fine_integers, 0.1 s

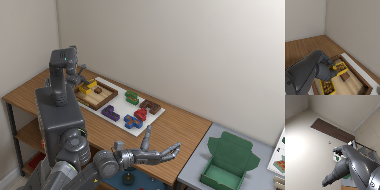R 268 -432 636, 78 60 16, 62 -76 -20, 96, tips 15 -12 123, 21 106 124, 4 106 125, -13 107 122, -28 104 102. L 268 652 129, 69 16 -71, 26 -97 4, 4, tips 15 -33 124, 16 -58 125, 7 -45 63, -10 -43 56, -22 -42 51. Base. Camera -180 -1186 1474, 34 72 -61, 93 -37 7
26768,-43226,63553,-16629,-3772,-18249,9600,1494,-1203,12306,2112,10564,12424,395,10632,12533,-1255,10667,12163,-2815,10435,10223,26750,65169,12853,-28168,-3940,-11785,360,1545,-3296,12431,1577,-5840,12526,673,-4473,6274,-1034,-4281,5560,-2205,-4185,5083,0,0,0

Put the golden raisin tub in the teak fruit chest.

26766,-43247,63551,-16625,-3763,-18247,9600,1492,-1200,12307,2112,10562,12425,393,10631,12533,-1256,10666,12164,-2816,10434,10224,24422,67417,12777,-27373,-5903,-11220,0,1694,-4545,12047,1737,-4650,12099,669,-4471,6260,-1067,-4232,5611,-2149,-4144,5115,-6,3,0
